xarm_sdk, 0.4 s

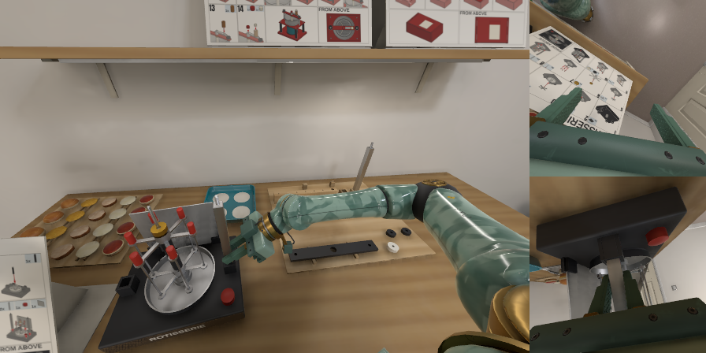R 418 -63 1017, 18 80 -57, -98 22 0, 20. L 450 601 1245, 0 0 -100, -1 100 0, 110. Base. Head -25 34. Camera 133 -37 1437, 76 -35 -55, -42 -91 0
right.set_servo_cartesian([418.1, -63.4, 1016.9, -179.7, 55.2, -102.5])
right.set_gripper_position(152)
left.set_servo_cartesian([449.7, 600.8, 1245.3, 179.8, -0.1, -179.5])
left.set_gripper_position(850)
base.move(0.0, 0.0, 0.0)
head.move(-24.7, 33.5)

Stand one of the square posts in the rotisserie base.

right.set_servo_cartesian([418.7, -63.4, 1016.3, -179.7, 55.2, -102.5])
right.set_gripper_position(345)
left.set_servo_cartesian([449.5, 600.7, 1245.5, 179.8, -0.1, -179.5])
